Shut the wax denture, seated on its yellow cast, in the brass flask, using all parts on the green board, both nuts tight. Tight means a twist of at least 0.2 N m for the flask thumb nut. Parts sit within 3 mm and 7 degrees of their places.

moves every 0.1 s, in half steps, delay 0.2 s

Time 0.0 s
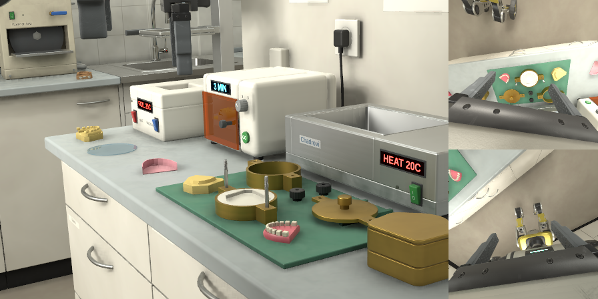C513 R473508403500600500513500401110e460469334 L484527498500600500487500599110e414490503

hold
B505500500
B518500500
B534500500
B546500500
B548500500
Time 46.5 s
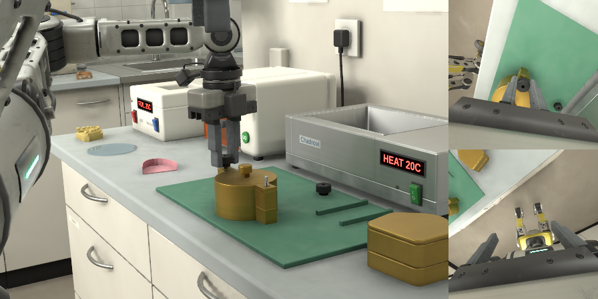C513 R498508406500600500513500401110e484470337 L498572530500600500585500553024e427518519

L502500496500622500500e500514503
L502500496500622500500
L502500496498624501500
L500500497498616501500
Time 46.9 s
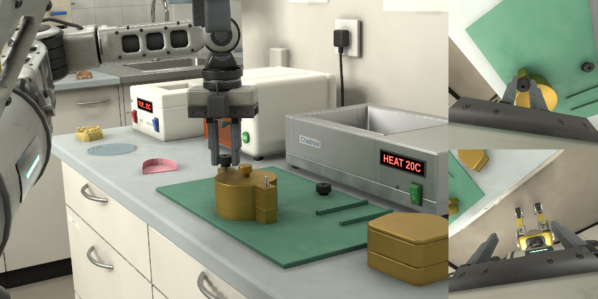C513 R498508406500600500513500401110e484470337 L499572530500600501594500466024e427521519

L500500497499574498500
L500500497500528500500
hold
hold
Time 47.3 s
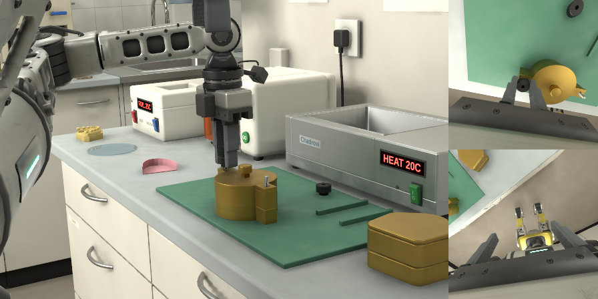C513 R498508406500600500513500401110e484470337 L499572530500600500545500411024e427525520

L499500498500450500510e497484497
L499500498500400500508
L499500498500380500500
L500500500499378498500
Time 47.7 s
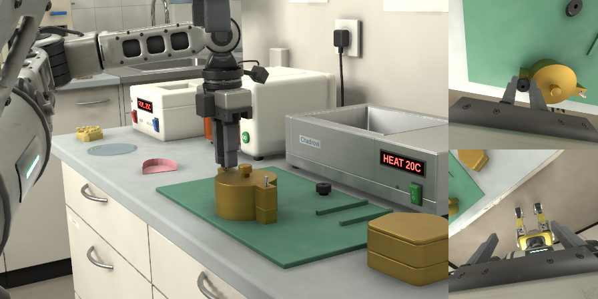C513 R498508406500600500513500401110e484470337 L499572530500600500555500416029e427524520

L500500500500378500500e500482497
L500498500500378500500
L500500500500378500500
L500500500500378500500e501478494
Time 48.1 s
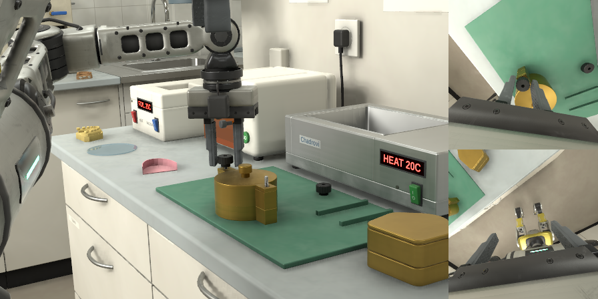C513 R498508406500600500513500401110e484470337 L499572529500600500600500490032e427521519

L500500500500378500500
L500498500500378500500
L500500500500378500500
L500500500500380500500e502474493
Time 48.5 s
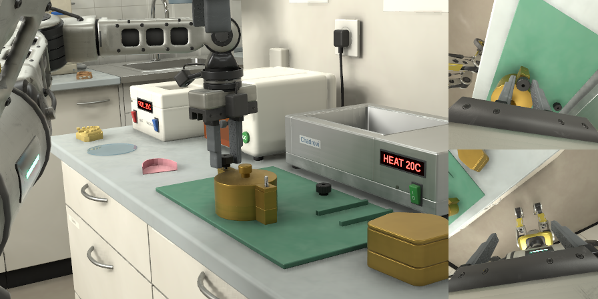C513 R498508406500600500513500401110e484470337 L499572529500600500570500572032e427516518

L500500500500380500500
L500500500500378500500
L500500500499378498500e504470489
L500500500500378500500
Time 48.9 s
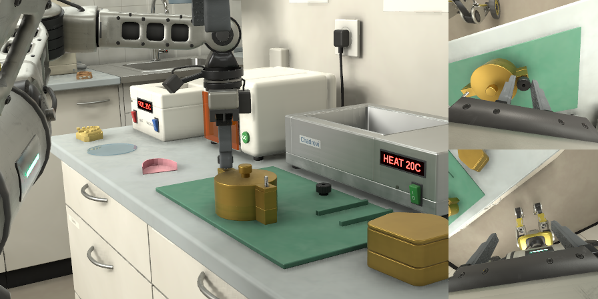C513 R498508406500600500513500401110e484469337 L499572529500600500488500599032e428511517

L500500500500378500500
L500500500500378500500e507468486
L500500500500378500500
L500498500500380500500
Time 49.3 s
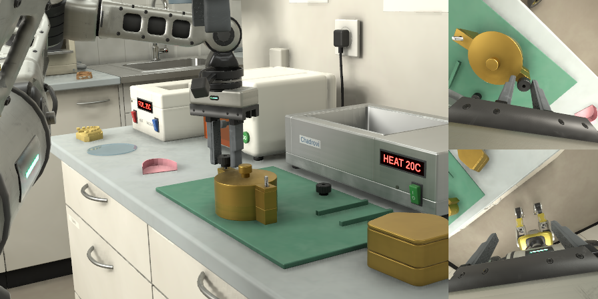C513 R498508406500600500513500401110e484469337 L499572529500600500415500552032e429505515

L500500500500380500500e513466481
L500500500500378500500
L500500500500378500500
L500498500502378499500e521462475
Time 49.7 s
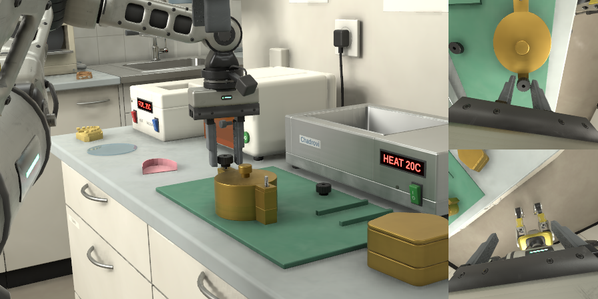C513 R498508406500600500513500401110e484469337 L499572529500600500406500466032e432498511

L500500500502378499500
L500500500500388500500
L500500500500430500500e517478483
L500500500500474500500
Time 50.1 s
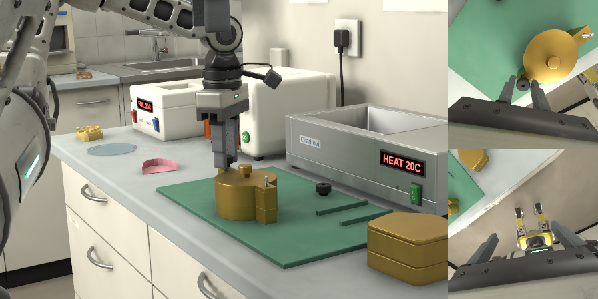C513 R498508406500600500513500401110e484470337 L499572529500600500469500405032e436490506

hold
L500500500
L500500500500508500481
L500500500500550500500
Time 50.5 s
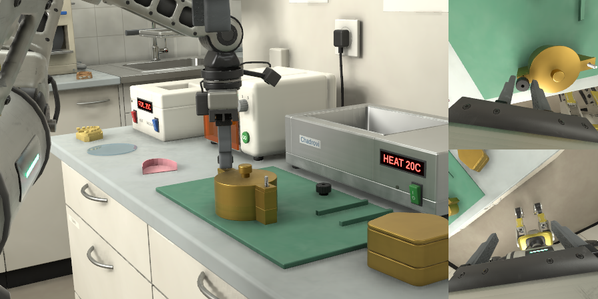C513 R498508406500600500513500401110e484469337 L498572529500600500500500400032e438487504

L500500500500594500500
L500500500500616500500e476534525
L500500500500620500500
L500500500500622500500
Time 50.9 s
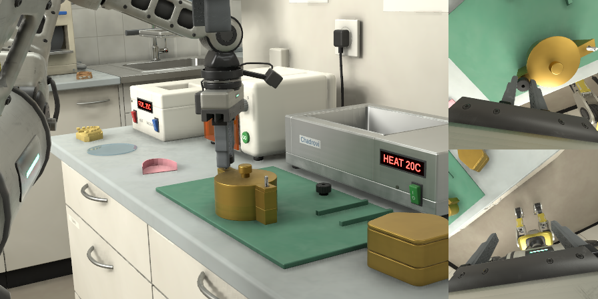C513 R498508406500600500513500401110e484469337 L498572529500600500466500406024e435491507

L500500500500622500500e483536520
L500500500500620500500
L500500500500620500500
L500500500500620500500e492530515
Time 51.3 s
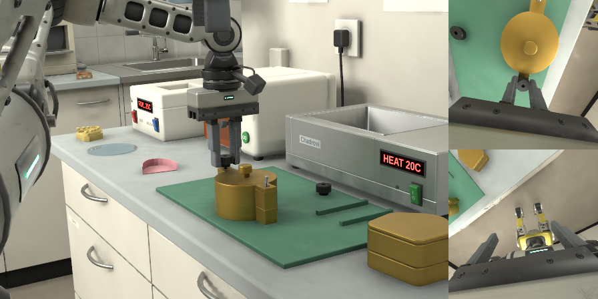C513 R498508406500600500513500401110e484470337 L498572529500600500405500468024e431499511

L501500502500620500500
L501500502500620500500
L501500502500620500500e496528511
L501500502500620500500
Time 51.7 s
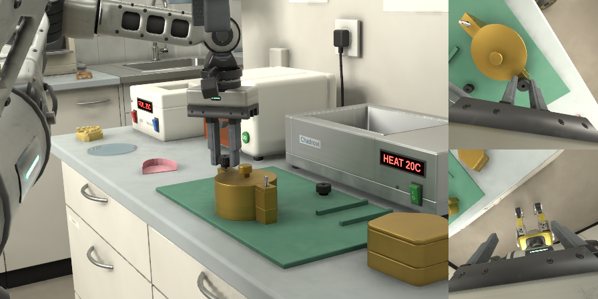C513 R498508406500600500513500401110e484470337 L498572529500600500415500553024e428506515

L503500500500620500500
L502500499500622500500
L502500499500622500500e499520506
L502500499500620500500
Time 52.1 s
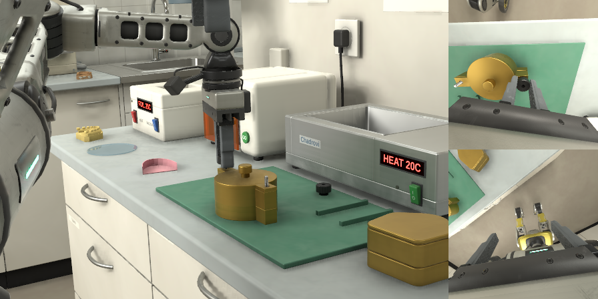C513 R498508406500600500513500401110e484470337 L498572529500600500488500599024e427512517

L502500499500620500500
L502500499500620500500
L502500499500620500500e501514504
L502500499500622500500
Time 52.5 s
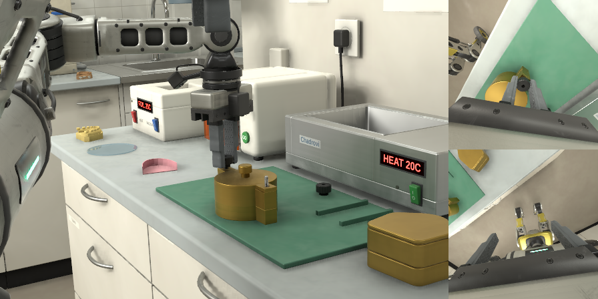C513 R498508406500600500513500401110e484470337 L498572530500600500569500572024e427517518

L502500499500622500500
L502500499500620500500
L502500499500620500500
L502500499500622500500
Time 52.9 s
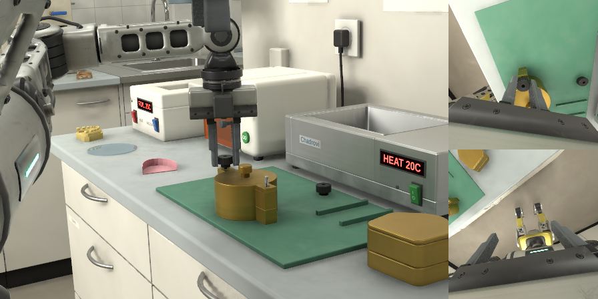C513 R498508406500600500513500401110e484469337 L498572530500600500600500491024e427521519

L500500497500612500500
L499500498500570500500
L500500500500528500500
hold
